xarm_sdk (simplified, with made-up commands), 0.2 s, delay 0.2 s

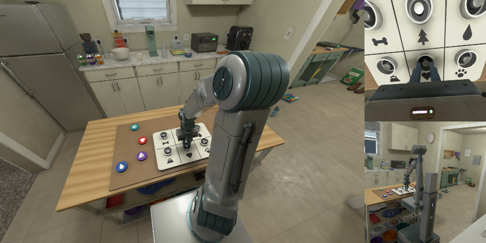R 398 -29 67, -1 0 -100, -3 -100 0, 21. Base. Camera 1 125 651, 69 -22 -69, -30 -95 0
arm.set_servo_cartesian([398.4, -29.3, 66.8, 179.8, 0.5, -1.4])
arm.set_gripper_position(164)
base.move(0.0, 0.0, 0.0)

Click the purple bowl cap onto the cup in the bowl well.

arm.set_servo_cartesian([406.6, 39.1, 73.3, 179.8, 0.4, -7.7])
arm.set_gripper_position(473)
